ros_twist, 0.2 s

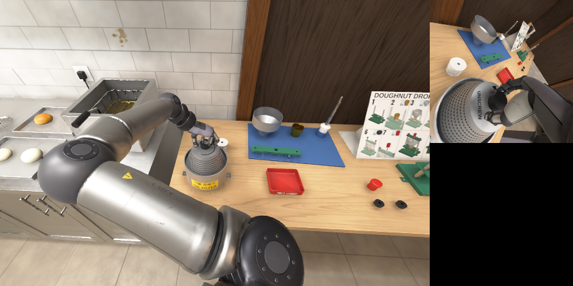R 344 -447 189, 1 1 -100, -83 -56 -1, 43, tips 13 11 105, 20 67 106, 5 66 106, -8 35 49. Base. Head -61 45. Camera 92 -71 647, 35 -62 -71, -87 -49 0

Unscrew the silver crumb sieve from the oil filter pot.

twist: {linear: {x: 0.003, y: -0.001, z: -0.001}, angular: {x: -0.01, y: 0.00, z: -2.13}}
gripper: {position: 0.044}
thumb: {thumb_x: 0.000, thumb_y: 0.000, thumb_z: 0.000}
index: {index_x: 0.000, index_y: 0.000, index_z: 0.000}
middle: {middle_x: 0.000, middle_y: 0.000, middle_z: 0.000}
ring: {ring_x: 0.000, ring_y: -0.004, ring_z: 0.014}
cmd_vel: {linear: {x: 0.000, y: 0.000}, angular: {z: 0.00}}
head: {pan: 0.00, tilt: 0.00}
